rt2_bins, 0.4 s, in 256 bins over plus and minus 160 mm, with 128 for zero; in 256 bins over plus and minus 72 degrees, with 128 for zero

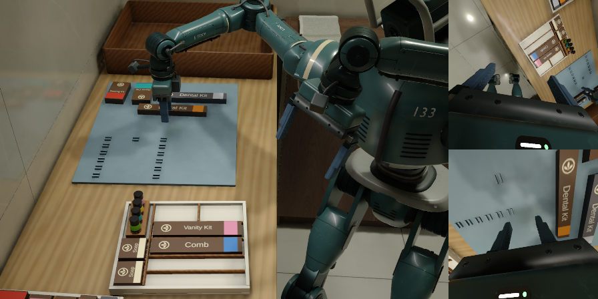R 198 -607 84, -2 -1 -100, -83 -56 2, 49. L 419 -47 349, 24 -21 -95, -18 -97 17, 110. Base. Camera 1110 297 956, -62 -48 -62, -61 80 0

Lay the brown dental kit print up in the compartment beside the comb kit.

0 83 80 128 129 127 127 141 128 128 128 128 128 128 0 128 128 128
